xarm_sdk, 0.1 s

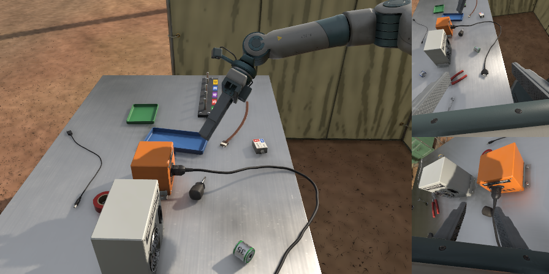R 570 -584 154, 56 50 -66, -9 -75 -65, 58. L 535 53 364, -11 -76 -64, -99 11 4, 128. Camera 609 131 630, -4 -83 -56, -100 7 -2
right.set_servo_cartesian([570.0, -584.3, 153.7, -135.2, -21.9, -27.3])
right.set_gripper_position(385)
left.set_servo_cartesian([535.5, 52.6, 364.1, 176.9, -49.8, -93.9])
left.set_gripper_position(850)

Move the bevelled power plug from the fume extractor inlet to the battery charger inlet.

finish()
